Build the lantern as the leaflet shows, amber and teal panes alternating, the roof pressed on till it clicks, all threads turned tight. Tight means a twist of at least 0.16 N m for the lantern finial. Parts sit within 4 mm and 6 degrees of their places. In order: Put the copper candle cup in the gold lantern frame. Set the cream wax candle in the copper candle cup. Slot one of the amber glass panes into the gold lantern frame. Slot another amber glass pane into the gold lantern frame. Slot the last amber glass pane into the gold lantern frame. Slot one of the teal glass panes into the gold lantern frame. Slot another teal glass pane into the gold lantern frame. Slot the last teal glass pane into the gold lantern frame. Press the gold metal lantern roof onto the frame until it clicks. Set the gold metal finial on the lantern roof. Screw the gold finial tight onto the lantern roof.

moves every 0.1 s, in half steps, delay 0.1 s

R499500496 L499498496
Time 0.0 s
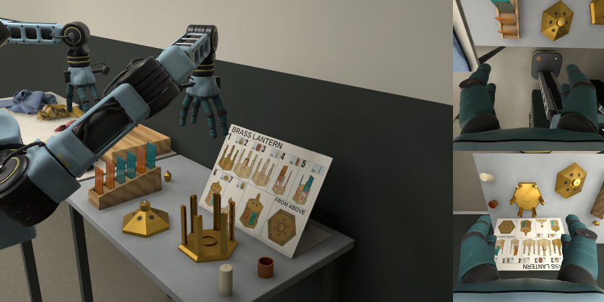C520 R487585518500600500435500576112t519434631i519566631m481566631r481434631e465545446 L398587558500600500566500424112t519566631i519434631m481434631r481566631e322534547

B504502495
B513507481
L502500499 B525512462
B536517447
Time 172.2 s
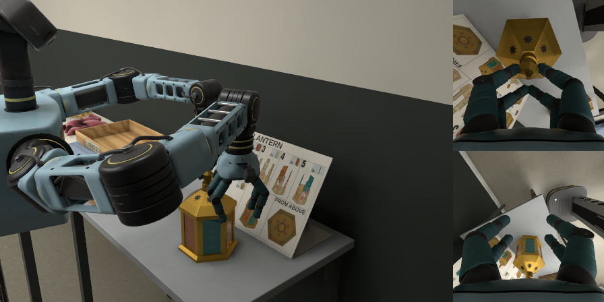C520 R508609448500600500403500475055t518464631i519536631m481536631r481464631e473562381 L489620523500600500401500486024t520520630i519480631m481494626r481505625e427570568

Lt500504500i500495500m500496500r500504500
Lt499505501i500494500m500488503r500513503
Lt499506501i500497500m500486504r500515504
Lt499502501m500487504r500514504
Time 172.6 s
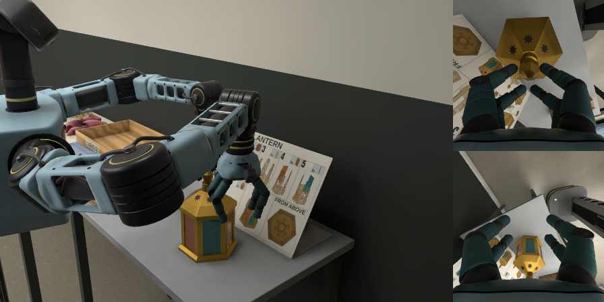C520 R509609448500600500403500475055t518464631i519536631m481536631r481464631e473562381 L490621523500600500401500487035t520525630i519475631m481487627r481513627e427571568

L496496501m500491503r500509503
L496486501t499498500
L496470501m500497501r500503501
L496442501
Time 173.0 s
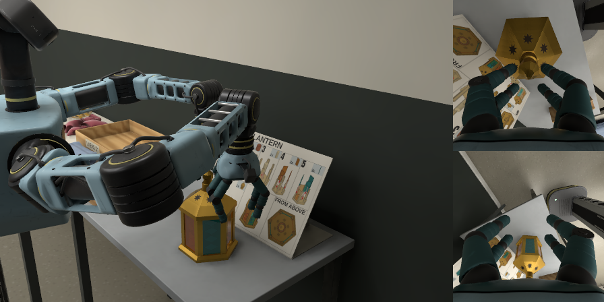C520 R508609448500600500403500475055t518464631i519536631m481536631r481464631e473562381 L489620523500600500401500487036t519526631i519474631m481476631r481524631e427570568

L492420503
L478410510m500499500e486454503
L455414522
L423430542
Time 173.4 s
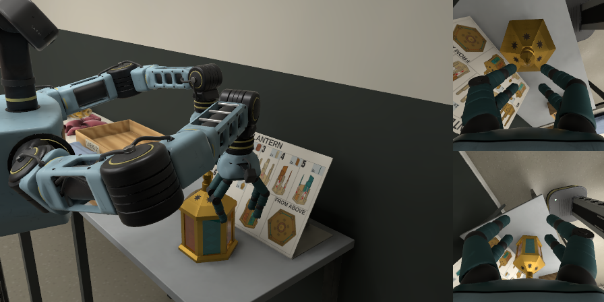C520 R508609448500600500403500475055t518464631i519536631m481536631r481464631e473562381 L487606524500600500401500487036t518526631i519474631m481475631r481525631e425564569

L394448556
L386466561
L394476556
L419486541
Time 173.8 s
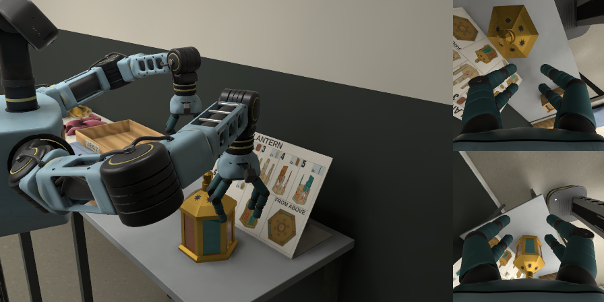C520 R508609449500600500403500475055t518464631i519536631m481536631r481464631e473562381 L471599533501600500401501487036t518526631i519474631m481474631r481526631e413562581

L444492528
L467496516
L484500508501500502500
L491500503
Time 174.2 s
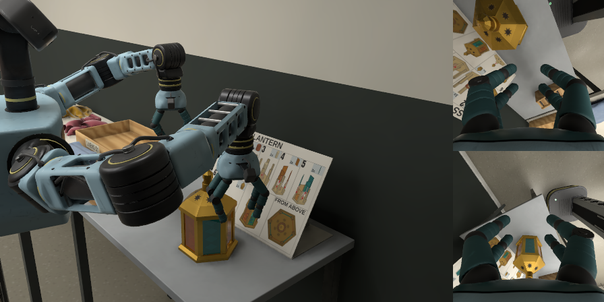C520 R508609448500600500403500475055t518464631i519536631m481536631r481464631e473562381 L465598536500600500401500487036t518526631i519474631m481474631r481526631e408562585

hold
hold
hold
hold
